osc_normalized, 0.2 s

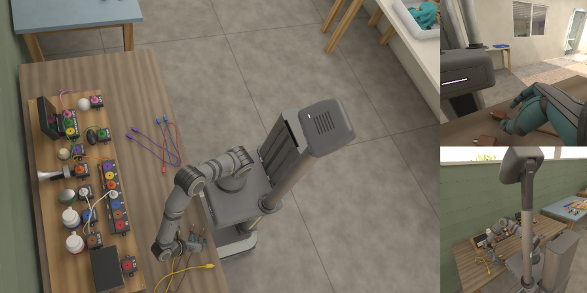R 244 195 27, -50 -53 -68, -71 70 -2, 16, tips 13 19 105, 13 59 105, 5 36 62. Base. Camera 539 504 1556, -29 -40 -87, -93 31 17

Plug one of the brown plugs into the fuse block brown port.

[-0.030, -0.031, -0.045, 0.000, 0.000, 0.000, 0.61, 0.000, 0.000, 0.000, 0.000, 0.000, 0.000, 0.000, 0.000, 0.000, 0.000, 0.000, 0.000]
